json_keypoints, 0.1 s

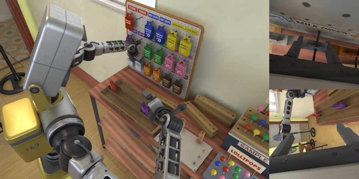R 405 -125 356, 23 85 -47, 26 -52 -81, 110. L 678 404 126, 42 10 -90, 25 -97 0, 54. Base. Camera 57 -579 1002, 36 61 -70, 85 -52 -1
{"right": {"points": [377.3, -227.7, 412.2, 387.9, -91.7, 408.7, 421.8, -159.2, 302.9]}, "left": {"points": [628.2, 391.3, 234.5, 687.3, 367.7, 126.2, 669.1, 439.7, 126.0]}, "base": [0.0, 0.0, 0.000]}

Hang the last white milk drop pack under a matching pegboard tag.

{"right": {"points": [377.6, -227.9, 412.0, 388.2, -91.8, 408.5, 421.9, -159.3, 302.7]}, "left": {"points": [628.1, 391.4, 234.3, 688.7, 362.0, 126.0, 667.4, 445.6, 125.8]}, "base": [0.1, 0.0, 0.000]}
